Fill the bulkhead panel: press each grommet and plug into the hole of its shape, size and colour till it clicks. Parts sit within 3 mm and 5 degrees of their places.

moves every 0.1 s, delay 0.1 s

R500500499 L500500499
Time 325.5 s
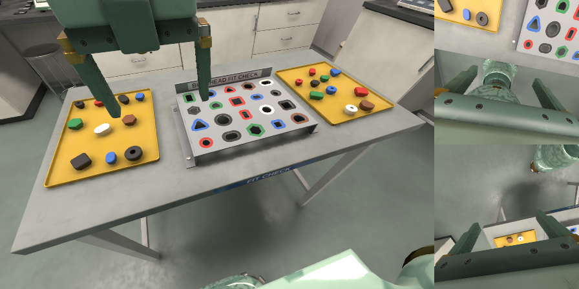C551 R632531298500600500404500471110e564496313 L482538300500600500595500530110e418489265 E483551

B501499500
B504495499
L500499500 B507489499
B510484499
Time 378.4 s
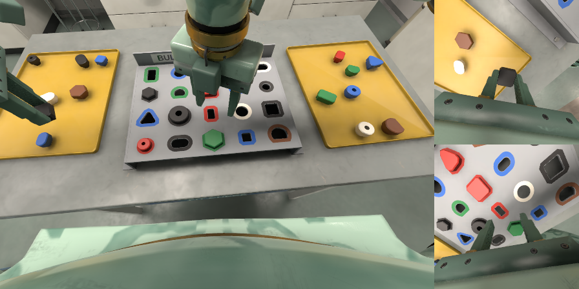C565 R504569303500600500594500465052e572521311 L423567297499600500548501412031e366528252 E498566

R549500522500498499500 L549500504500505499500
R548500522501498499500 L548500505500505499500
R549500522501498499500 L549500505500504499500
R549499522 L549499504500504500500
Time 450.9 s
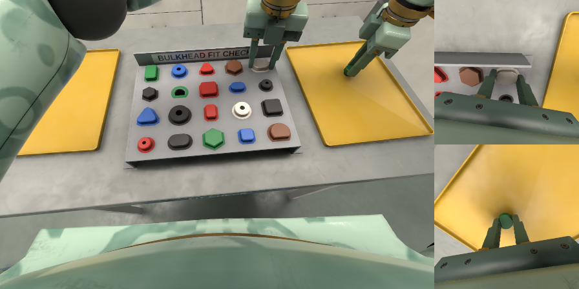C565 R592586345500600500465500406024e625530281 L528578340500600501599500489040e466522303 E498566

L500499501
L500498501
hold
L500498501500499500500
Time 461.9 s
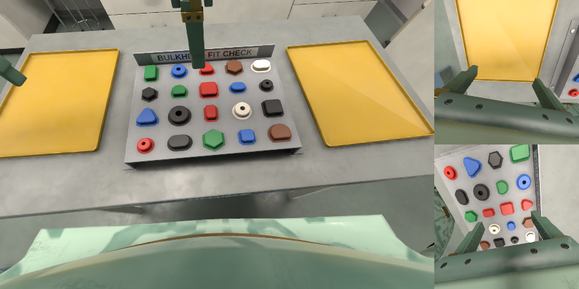C565 R495551321500600500490500599107e563498304 L402556307500600500599500490110e365522248 E498566

R526500502
R515500501
hold
hold
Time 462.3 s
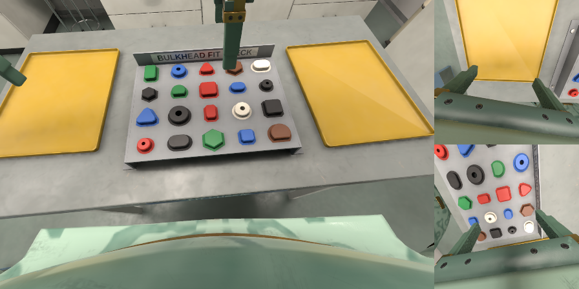C565 R505551322500600499489501599110e574498303 L402556307500600500599500490110e365522248 E498566

hold
hold
hold
hold
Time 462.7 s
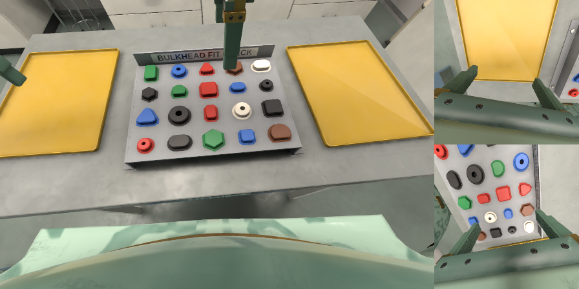C565 R505551322500600499489501599110e574498303 L402556307500600500599500490110e365522248 E498566

hold
hold
hold
hold
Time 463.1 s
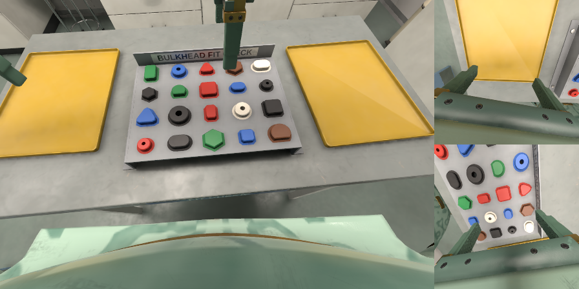C565 R505551322500600499489501599110e574498303 L402556307500600500599500490110e366522248 E498566

done
